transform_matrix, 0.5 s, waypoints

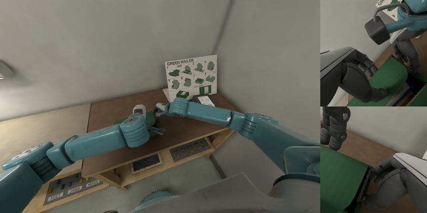R 504 -103 80, 1 37 -93, 100 -3 0, 39, tips 17 20 124, 21 74 125, 4 74 125. L 454 -23 161, 30 1 -95, -95 12 -29, 41, tips 15 -18 124, 21 -75 125, 4 -74 125. Base. Head -16 47. Camera 128 -22 586, 66 -19 -73, -27 -96 0
right matrix: 0.027 1.000 0.007 0.504 0.929 -0.027 0.370 -0.103 0.370 -0.003 -0.929 0.080; gripper: 0.039; thumb: 0.017 0.020 0.124; index: 0.021 0.074 0.125; middle: 0.004 0.074 0.125
left matrix: -0.111 -0.948 0.298 0.454 -0.993 0.120 0.012 -0.023 -0.048 -0.294 -0.954 0.161; gripper: 0.041; thumb: 0.015 -0.018 0.124; index: 0.021 -0.075 0.125; middle: 0.004 -0.074 0.125
base: 0.000 0.000 0.000
head: -0.278 0.819

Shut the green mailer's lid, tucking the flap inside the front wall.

right matrix: 0.030 1.000 0.011 0.502 0.932 -0.031 0.362 -0.101 0.362 -0.001 -0.932 0.066; gripper: 0.040; thumb: 0.013 0.019 0.125
left matrix: -0.112 -0.948 0.296 0.474 -0.993 0.121 0.013 -0.021 -0.048 -0.293 -0.955 0.132; gripper: 0.026; thumb: 0.015 -0.026 0.123; index: 0.021 -0.071 0.125; middle: 0.004 -0.073 0.125
head: -0.277 0.819
